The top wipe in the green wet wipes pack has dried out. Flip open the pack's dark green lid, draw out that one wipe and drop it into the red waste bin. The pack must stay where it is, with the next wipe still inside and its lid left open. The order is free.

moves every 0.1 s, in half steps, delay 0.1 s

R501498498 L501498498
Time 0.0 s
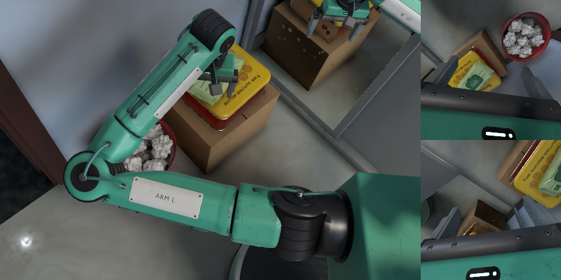C564 R607705433500600500400500505110e685672387 L520703381500600499400500506110e464687319

L507506513500490500500e505506516
L515520532500476500500e511508532
L524536555500466500500e518512549
L532546570502462501500e523510561
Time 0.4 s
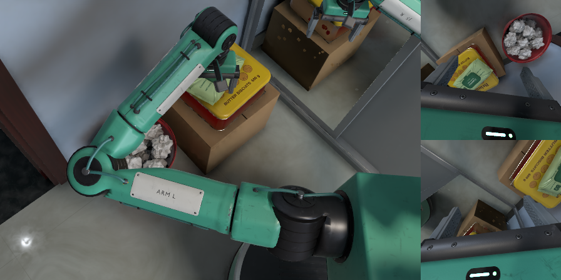C564 R607705433500600499400501505110e685672387 L522707388500600499400500491110e465688325

L536552579502464501500e526512564
L538554584502464501500e532522570
L536554583503462499500e534518566
L536554583503462499500e537516565
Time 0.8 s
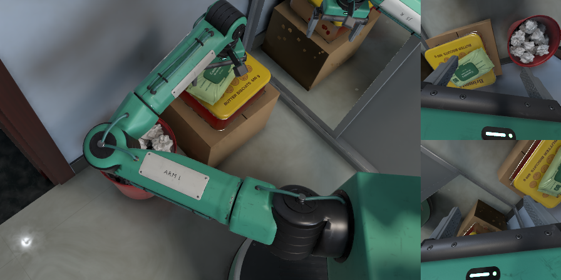C564 R607705433501600499400501505110e685672387 L530719405500600499407500464110e472691339

L535554582502464501500e538520562
L536558581502464501500e544532560
L533564577503462499500
L533570573503462499500
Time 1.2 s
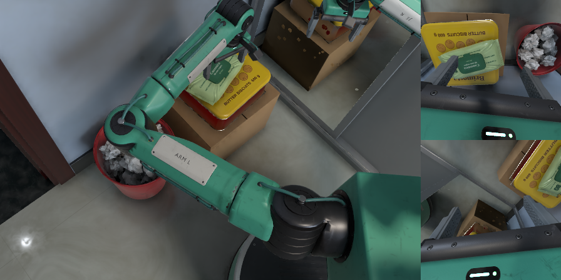C564 R607705433500600499400501505110e685672387 L537732422500600499420500440110e481697352

L529578566502462501500
L528582561502462501500
L520576548502464501500
L514564534502464501500
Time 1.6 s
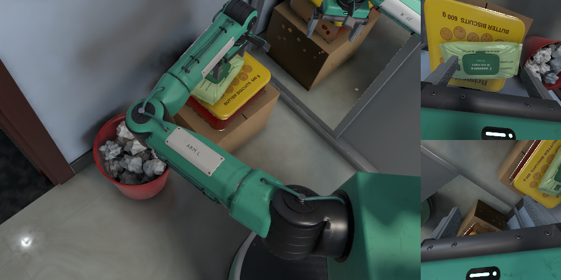C564 R607705433501600499400501505110e685672387 L542749435500600499439499421110e490705360

L509542518503472499500
hold
L500500500
hold
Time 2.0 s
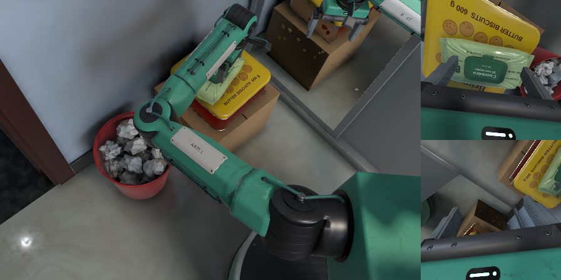C564 R607705433500600499400501505110e685672387 L543755438500600500449500414110e492708361

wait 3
L502496496
hold
hold
L503502499500500500497
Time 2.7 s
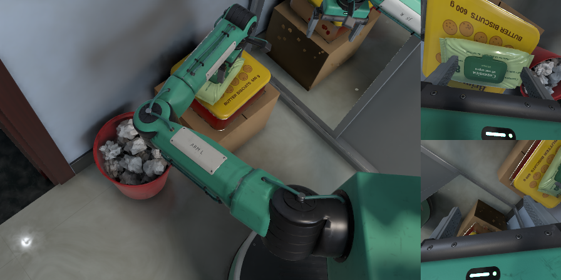C564 R607705433500600499400501505110e685672387 L543754438500600500449500414110e492708361

L505532503
L508560506500502500497
L507556504e512516504
L504536502500502500497
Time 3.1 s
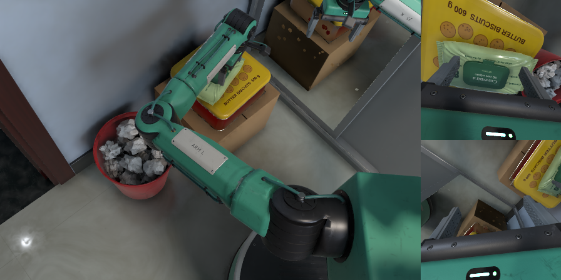C564 R607705433501600499400501505110e685672387 L544763438500600500448500414104e493711361

L500516500
L501510498502500501497
hold
L501498498500500500497
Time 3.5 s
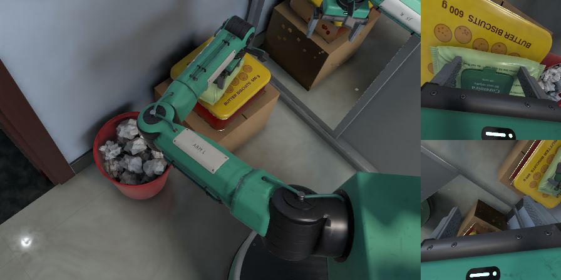C564 R607705433500600499400501505110e685672387 L544767438500600500448500414098e494712360

hold
L501498498500500500497
L503498499
L503498499500500500497
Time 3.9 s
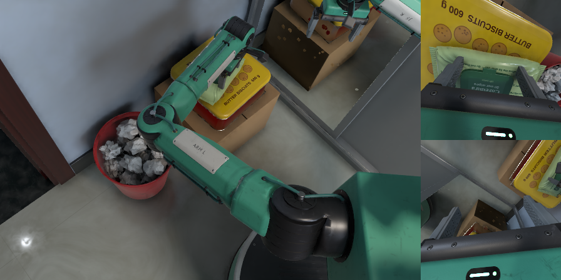C564 R607705433500600499400501505110e685672387 L544767438500600500448500414092e494712360

hold
L500496500500500500497
hold
L501496498502500501497
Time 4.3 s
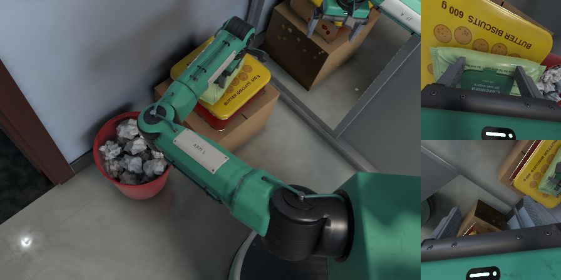C564 R607705433500600499400501505110e685672387 L544767439500600500448500414086e494712361

L501498498
L501498498500500500497
hold
L501498498500500500497
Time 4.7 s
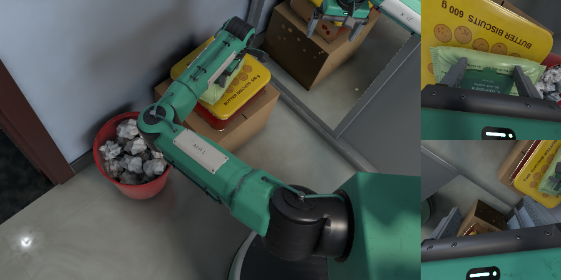C564 R607705433500600499400501505110e685672387 L544767438500600500448500414080e494712360

hold
L500498500500500500497
hold
L503496499500500500497
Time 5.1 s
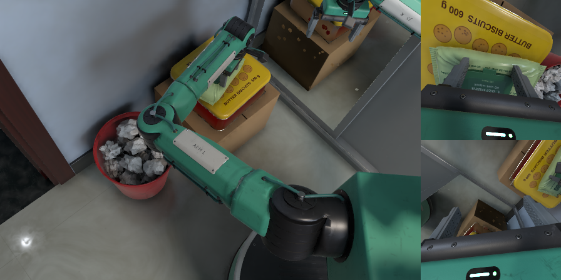C564 R607705433500600499400501505110e685672387 L544767439500600500448500414074e494712360

hold
L501496498500500500497
hold
L500498500502500501497
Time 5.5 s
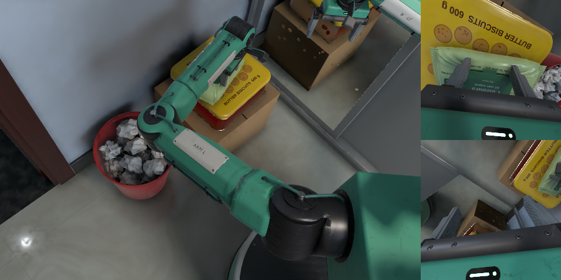C564 R607705433500600499400501505110e685672387 L544767438500600500448500414068e494712361

hold
L501498498500500500497
hold
L501496498500500500497
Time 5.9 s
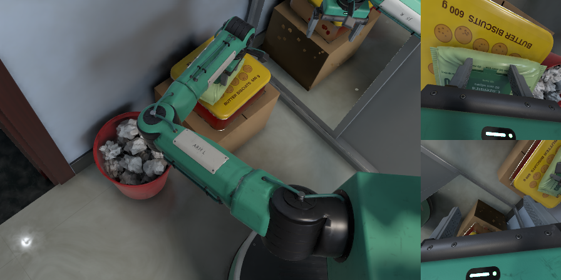C564 R607705433500600499400501505110e685672387 L544767439500600500448500414062e494712360

hold
L501498498499500502497
hold
L501498498500500500497
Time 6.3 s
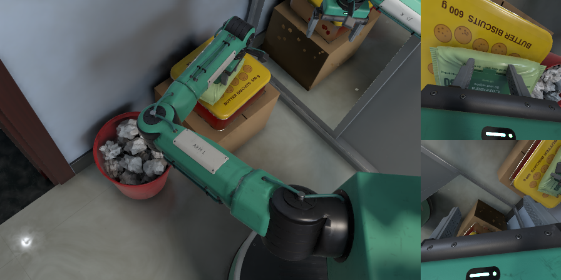C564 R607705433500600499400501505110e685672387 L544767438500600500448499415056e494712361

hold
L500496500500500500497
hold
L503498499500500500497
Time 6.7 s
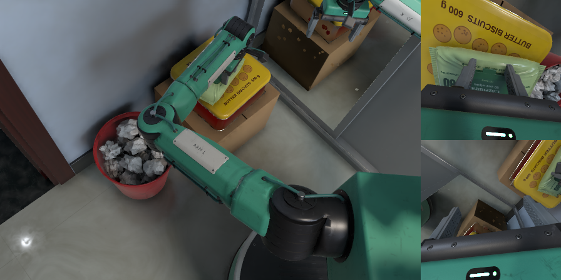C564 R607705433500600499400501505110e685672387 L544767439500600499448499414050e494712361

hold
L501498498502500501497
hold
L501496498500500500497
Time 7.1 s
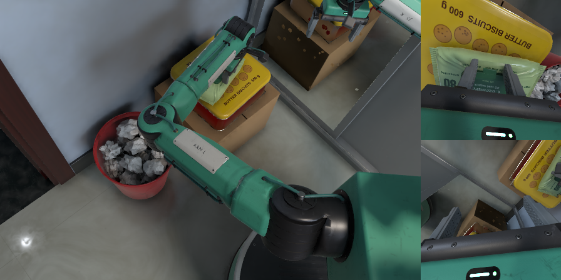C564 R607705433500600499400501505110e685672387 L544767438500600500448500415044e494712360

hold
L500498500500500500497
L500498500
L501498498500500500497
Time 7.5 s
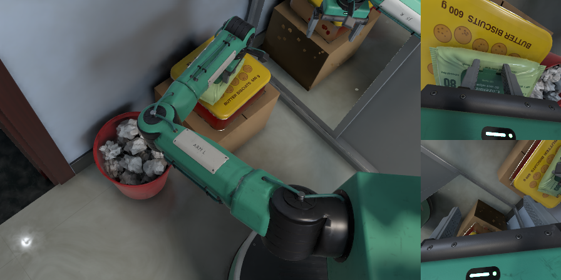C564 R607705433500600499400501505110e685672387 L544767439500600500448500414038e494712361

hold
L501496498500500500497
hold
L500498500500500500497
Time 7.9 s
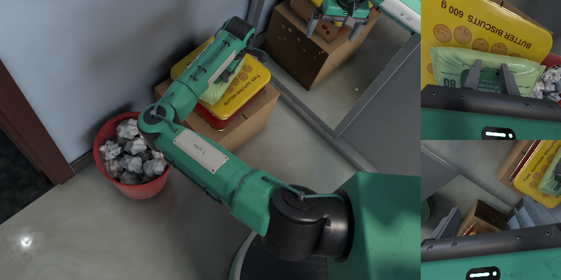C564 R607705433500600499400501505110e685672387 L544767438500600500448500415032e494712361

hold
L503498499500500500497
hold
L501496498502500501497
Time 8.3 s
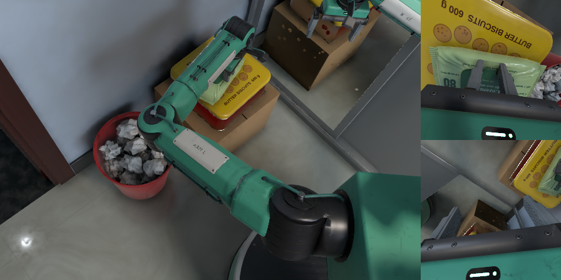C564 R607705433500600499400501505110e685672387 L544767439500600499448500414026e494712361

hold
L501498498500500500497
hold
hold
hold
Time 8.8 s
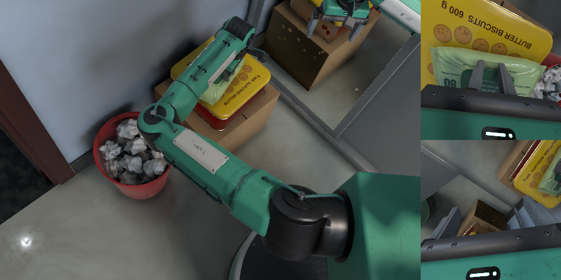C564 R607705433500600499400501505110e685672387 L544767438500600500448500415024e494712361

L500490500
L500480500
L495464502
L491454504
L485452508
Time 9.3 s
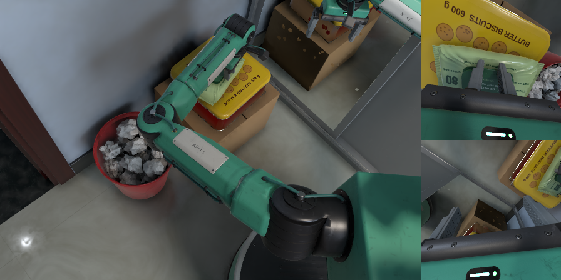C564 R607705433500600499400501505110e685672387 L543763439500600500448500414024e493710361

L481454511
L478460513
L479470512
L485480508
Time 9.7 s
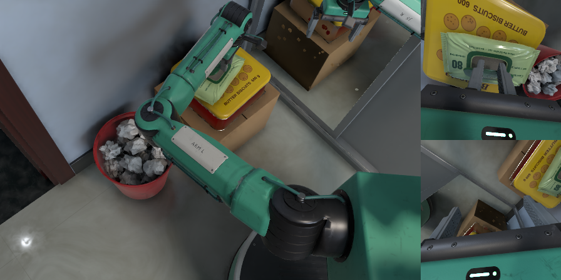C564 R607705433501600499400501505110e685672387 L539754442500600499448500414024e492707362

L491488504502500501513
hold
hold
L501498498
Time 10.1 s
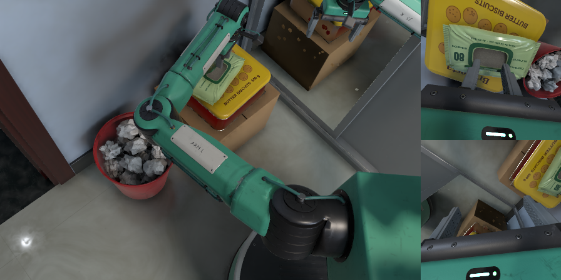C564 R607705433500600499400501505110e685672387 L537752443500600500448500415037e492706362

L504500497
L511508492501500503500
L520518488504500506500
L516530490503500508500
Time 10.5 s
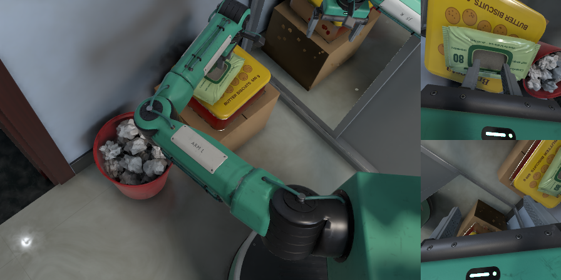C564 R607705433500600499400501505110e685672387 L539755441498600501448500415037e492707362

L504532497504500506500
L479508512505500507500
L459478524505500507500e496480504
L445472533505500507500
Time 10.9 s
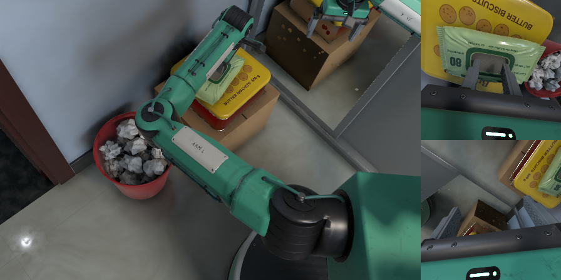C564 R607705433501600499400501505110e685672387 L536757444493600504448500415037e492707362

L443486534504500506500
L449504530504500506500
L460514527505500507500
L474516516505500507500
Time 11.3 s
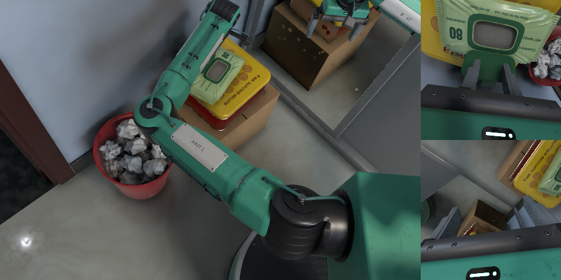C564 R607705433500600499400501505110e685672387 L525757450489599507448500415037e492705362

L487512507505500507497
L507502495504500506500
L523496485503500504497
L540498473503500504500
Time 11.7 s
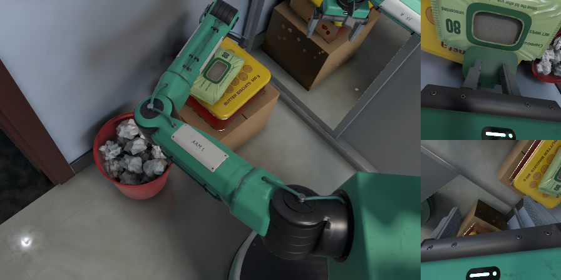C564 R607705433500600499400501505110e685672387 L525759450485598509448500415031e492706362

L547504468503500504497
L545508473
L532510480501500503497
L517506488
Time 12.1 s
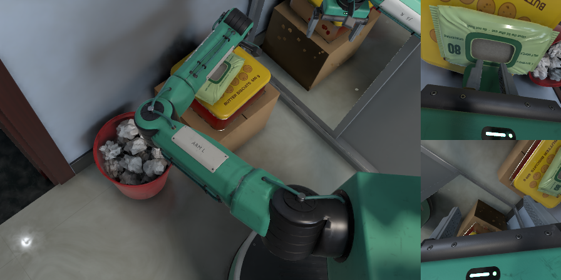C564 R607705433500600499400501505110e685672387 L534761445482598511448500415025e493708361

L506500496500500500497
hold
hold
L500518500
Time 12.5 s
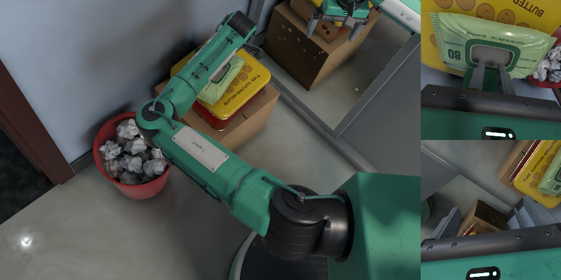C564 R607705433500600499400501505110e685672387 L534761444482598511448500415022e493708361

L500538500e504510500
L498544499
L500534500
L501524498
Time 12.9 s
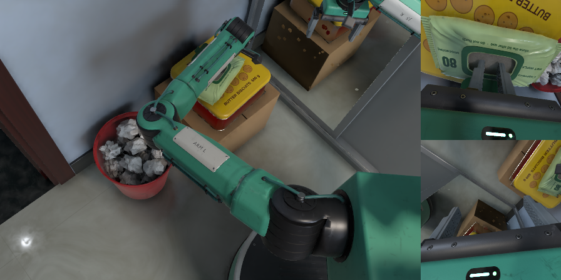C564 R607705433500600499400501505110e685672387 L534770445482598510448500415022e493711361

L503512499
hold
L501502498
L501502498500500500490
L501502498500500500490
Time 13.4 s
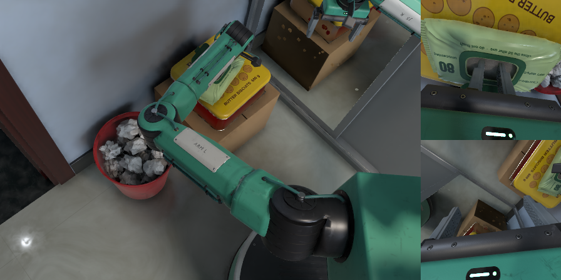C564 R607705433500600499400500505110e685672387 L534771445482598511448500415022e494711361

L501502498500500500493
L501502498500500500494
hold
hold
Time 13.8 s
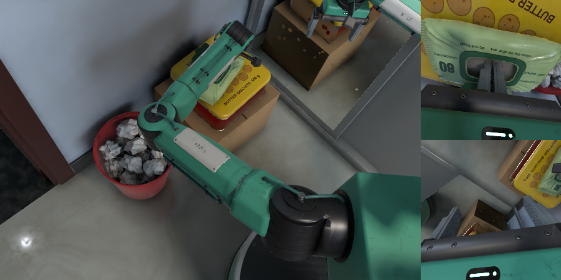C564 R607705433500600499400501505110e685672387 L534771445483598511448500415003e494711361

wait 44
L501500498
L501492498
L501482498500500500495
L501474498
L501472498
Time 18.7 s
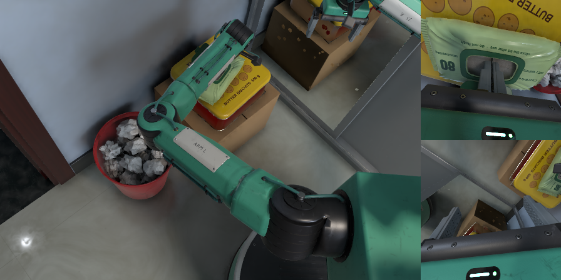C564 R607705433501600499400501505110e685672387 L534768445483598511448500415002e493710361

L501474498
L501478498
L501486498
L500492500
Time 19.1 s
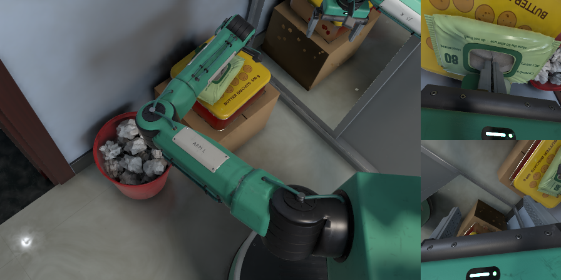C564 R607705433500600499400501505110e685672387 L534765445483598511448500415002e493709361

hold
hold
L501486498
L501474498
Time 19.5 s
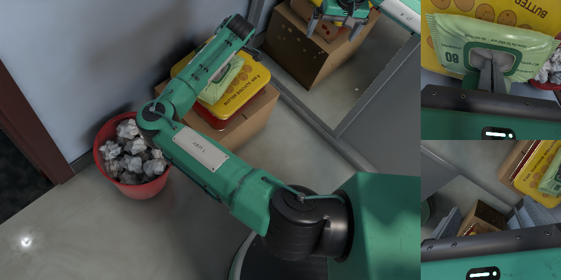C564 R607705433501600499400501505110e685672387 L534764445483598511448500415002e493709361

L501460498
L501450498
L504440497
L504434496e499472511
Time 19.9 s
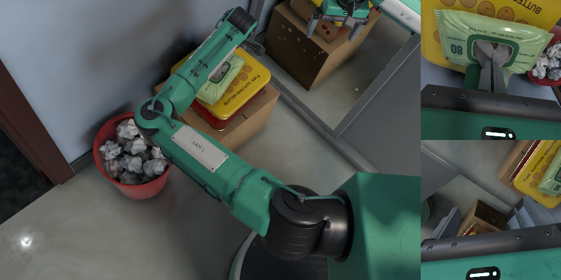C564 R607705433501600499400501505110e685672387 L534754445483598511448500415002e492706362

L505432494499500502500
L507430495
L509434496
L507444495
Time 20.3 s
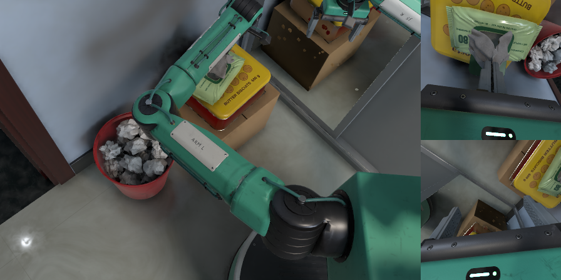C564 R607705433501600499400501505110e685672387 L536740444482598511448500415002e492700364

L504468496
L501488498
hold
hold
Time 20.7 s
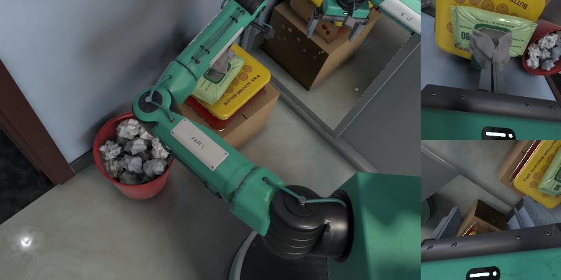C564 R607705433501600499400501505110e685672387 L536736444482598510448500415002e492699364

hold
hold
hold
hold
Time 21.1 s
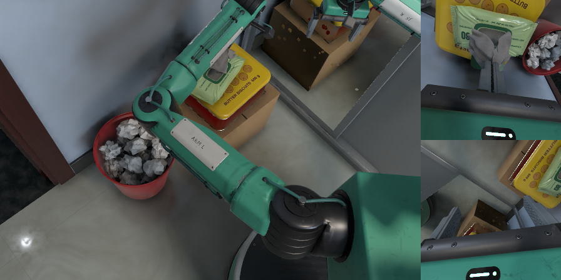C564 R607705433500600499400501505110e685672387 L536736444482598511448500415002e492699364

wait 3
L481496479501500498500
L457496461499500497500
L433498442497500496500
L422500432497500496500
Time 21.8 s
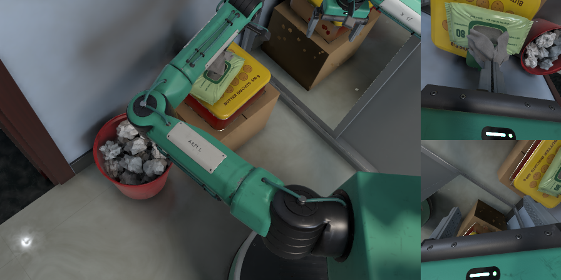C564 R607705433500600499400501505110e685672387 L530736438483598510448500415002e484698356

L416500426497500496500e433478415
L416502426497500496500
L415508428497500496500
L417516429496500496500
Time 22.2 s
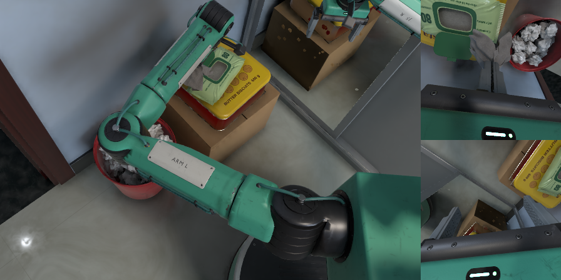C564 R607705433500600499400501505110e685672387 L512737423486599509448500415002e471693337

L417526429
L421536431497500496500
L424544433497500496500
L425550435497500496500
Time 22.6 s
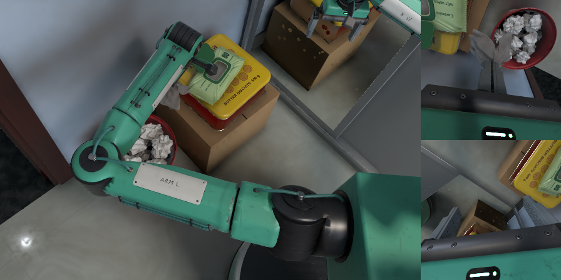C564 R607705433500600499400500505110e685672387 L495744408489599507448500415002e463686317

L427554436497500496500
L427554436497500496500
L427554436497500496500
L429554437497500496500
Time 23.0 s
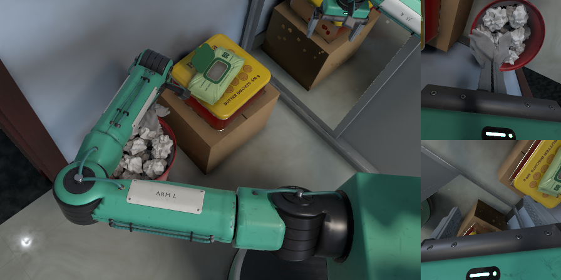C564 R607705433500600499400500505110e685672387 L479755395492600505448500415002e460677303

L429560440497500496500
L436566445
L447580453499500497500
L459592461497500496500
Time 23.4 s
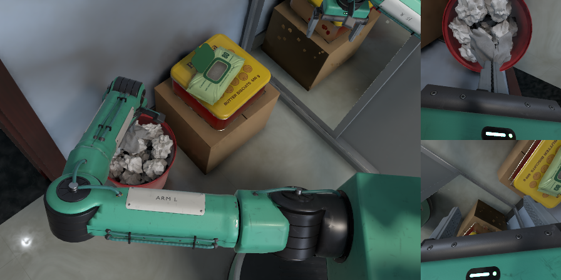C564 R607705433500600499400500505110e685672387 L464769382494600503448500415002e460672298

L474602476497502496500
L488606487497502496500
L498598495499500497500
L501588498499498497500
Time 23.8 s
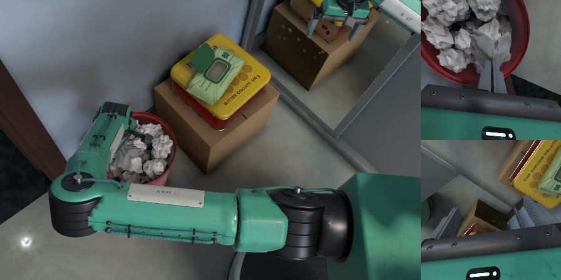C564 R607705433500600499400500505110e685672387 L460792378498600501447500415002e461681304

L501572498499500497500
L503556499497500496500
L503530499
hold
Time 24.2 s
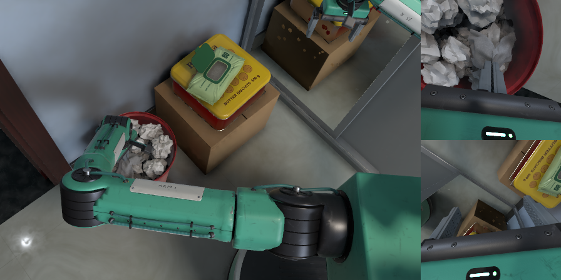C564 R607705433500600499400501505110e685672387 L460807378500600500448500415002e462689309

hold
hold
hold
hold
L500498500500500500540
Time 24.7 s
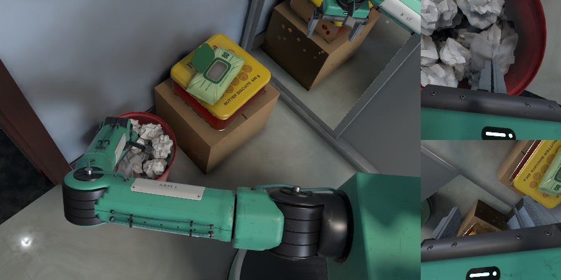C564 R607705433500600499400501505110e685672387 L460807378500600500448500415002e462689309

L500498500500500500540
L501498498500500500537
hold
hold
